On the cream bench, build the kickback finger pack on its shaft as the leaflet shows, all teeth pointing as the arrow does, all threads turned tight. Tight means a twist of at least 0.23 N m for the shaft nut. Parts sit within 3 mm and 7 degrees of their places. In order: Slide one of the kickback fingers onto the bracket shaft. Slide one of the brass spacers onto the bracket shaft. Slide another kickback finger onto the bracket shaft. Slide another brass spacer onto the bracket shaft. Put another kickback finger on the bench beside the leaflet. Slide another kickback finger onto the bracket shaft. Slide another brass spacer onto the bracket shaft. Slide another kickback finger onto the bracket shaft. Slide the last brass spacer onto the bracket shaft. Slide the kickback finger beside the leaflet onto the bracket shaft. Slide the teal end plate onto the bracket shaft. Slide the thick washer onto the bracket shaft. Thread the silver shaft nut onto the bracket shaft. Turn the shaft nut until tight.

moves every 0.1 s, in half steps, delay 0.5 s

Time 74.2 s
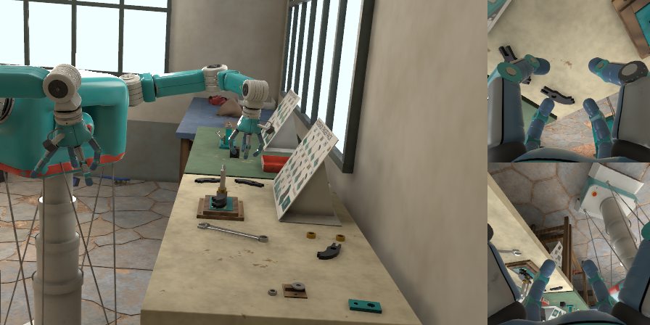C513 R408590561507596528448480583118t500402606i599500606m500533623r467500624e331542551 L507603705493599508511509401061t500538623i537500623m500463623r463500623e473547763

L517550571494492496500
L513550547496494496500
L506544526
L501526512498498498500
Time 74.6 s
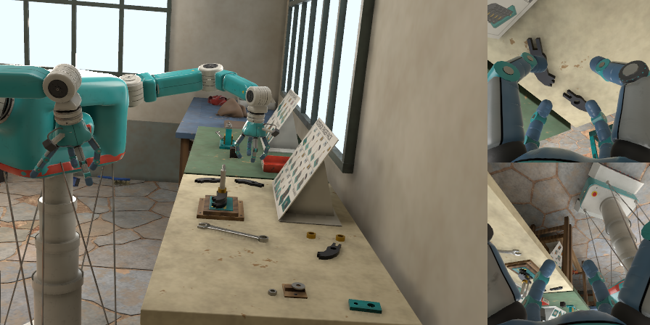C513 R408590561507596528448480583118t500402606i599500606m500533623r467500624e331542551 L513611725497600504518504402063t500538623i539500623m500462623r462500623e467548778

hold
hold
hold
hold
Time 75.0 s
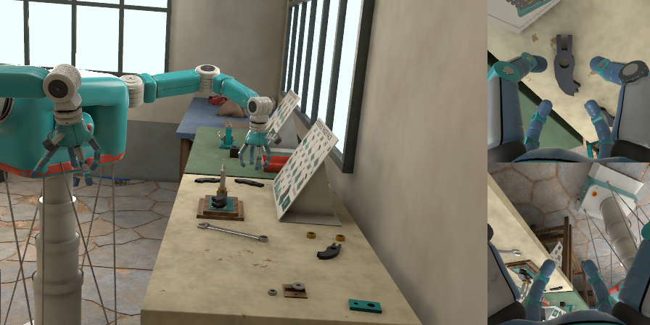C513 R408590561507596528448480583118t500402606i599500606m500533623r467500624e331542551 L516622735499600501523501403063t500538623i539500623m500462623r462500623e465551784

hold
L508516497500502500500
L517536491500504500500
L517548491
L512548495500502500500
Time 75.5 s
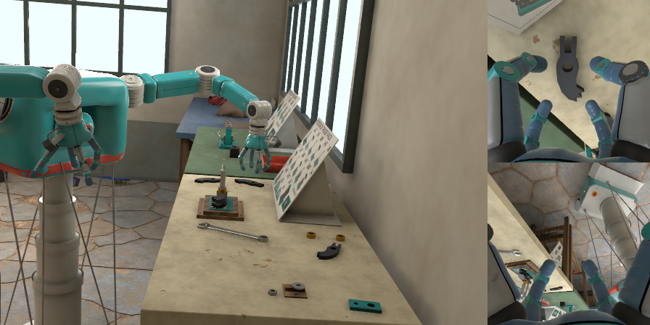C513 R408590561507596528448480583118t500402606i599500606m500533623r467500624e331542551 L516623736500600500523500403063t500538623i539500623m500462623r462500623e464551784

L506538498
L500528500500502500500
L498514500
L498504500
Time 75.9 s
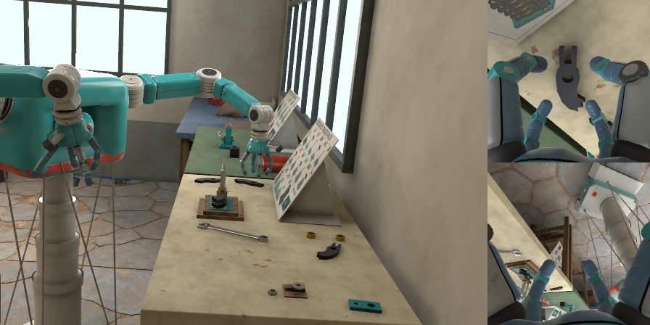C513 R408590561507596528448480583118t500402606i599500606m500533623r467500624e331542551 L519630734500600500522500402063t500538623i539500623m500462623r461500623e467555781

hold
Lt500501500
Lt500496500i496500500m500504500r504500500
Lt500495500m500505500r505500500
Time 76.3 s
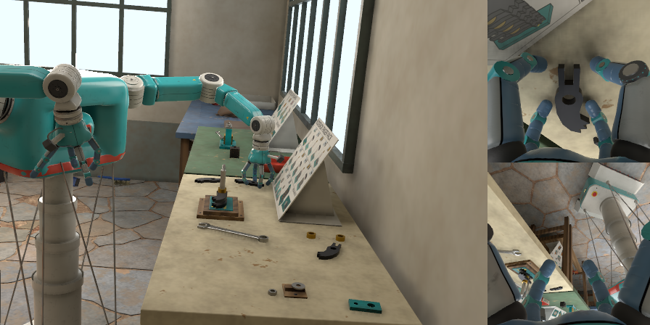C513 R408590561507596528448480583118t500402606i599500606m500533623r467500624e331542551 L520636734500600500520500402063t500538623i539500623m500462623r461500623e468558779

Li495500500
Lt500495500i496500500m500505500r505500500
Lt500495500i496500500m500505500r505500500
Lt500495500i496500500m500505500
Lt500495500i496500500m500505500r504500500
Lt500495500i496500500m500499500r504500500
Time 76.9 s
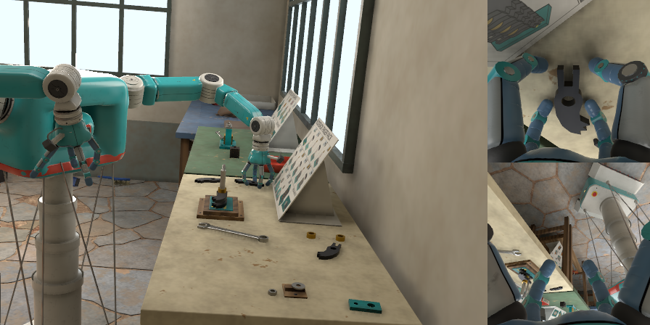C513 R408590561507596528448480583118t500402606i599500606m500533623r467500624e331542551 L520636734500600500520500402057t500535623i536500623m500465623r465500623e468558779

Lt500495500i496500500m500499500r499500500
Lt500495500i496500501r499500500
Lt500495500i496500501
Lt500495500i495500500
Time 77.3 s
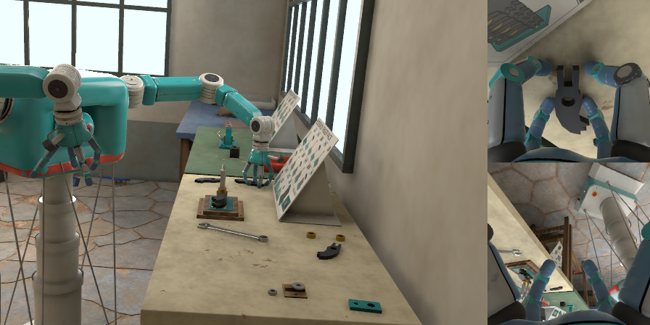C513 R408590561507596528448480583118t500402606i599500606m500533623r467500624e331542551 L520636734500600500520500402048t500531623i532500623m500469623r469500623e468558779

Lt500495500i494500500
Lt500499500i494500500
Lt500497499i496500499m500505499r504500499
Lt500490495i486500493m500516495r515500495
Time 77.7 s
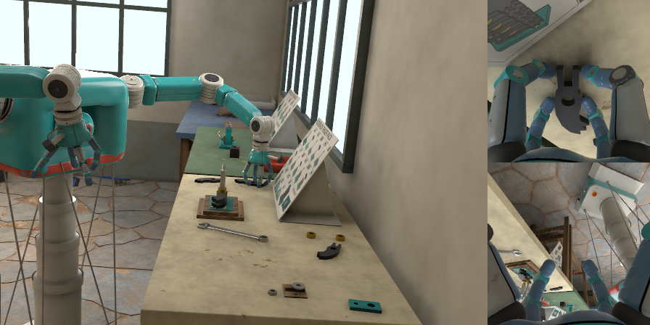C513 R408590561507596528448480583118t500402606i599500606m500533623r467500624e331542551 L520636734500600500520500402044t500525623i527500623m500468623r469500623e468558779

Lt500483491i477500488m500524490r524500490
Lt500481491i475500487m500526489r526500489
Lt500485493i480500490m500521492r521500492
Lt500488494i483500492m500518493r518500493
hold
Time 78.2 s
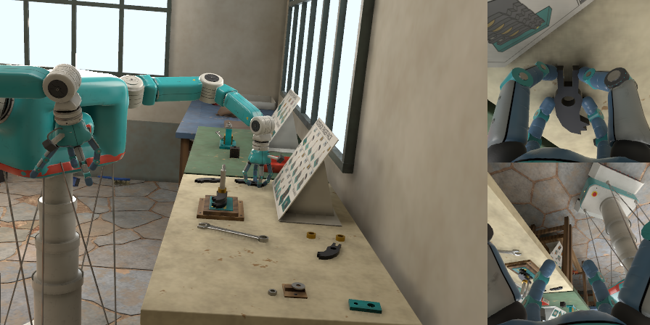C513 R408590561507596528448480583118t500402606i599500606m500533623r467500624e331542551 L520636734500600500520500402040t500522623i524500624m500469623r470500623e468558779

Lt500486493i480500490m500521492r520500492
Lt500484492i478500488m500523490r523500490
L498496502t500483492i477500488m500525490r524500490
L498484502
L498466500t500486493i480500491m500521492r520501492
L492444497500504498500t500488494i483501492m500518493r518501493
L482428497500510500500t500489495i484501493m500517494r516501494
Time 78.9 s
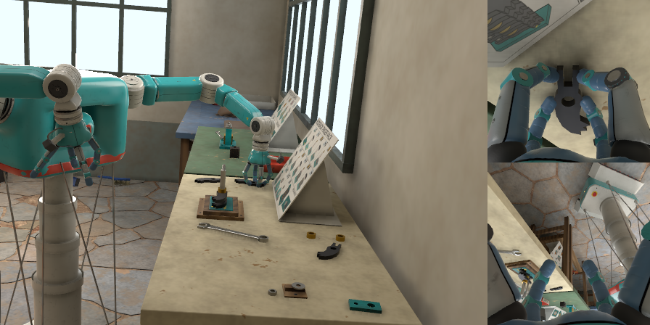C513 R408590561507596528448480583118t500402606i599500606m500533623r467500624e331542551 L520637734500600500520500402036t500520622i522500622m500471622r472500622e468558779

L464420492500518500500t500487494i481501492m500520493r519501493
L447420486500524500500t500485493i479501490m500522491r522501491
L433422484500528500500t500483492i477501488m500525489r524501489
L429424483500528502500i477501488r524501489
